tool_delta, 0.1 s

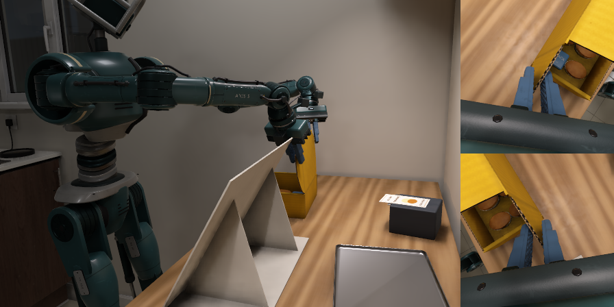R 176 242 1108, 32 87 38, 77 0 -64, 14. L 280 240 1397, 2 86 -51, -100 1 -2, 11. Base. Camera 431, -1 20 98, 100 4 0

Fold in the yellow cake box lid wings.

R500499499500500500486 L500501499500500500489 B500500500
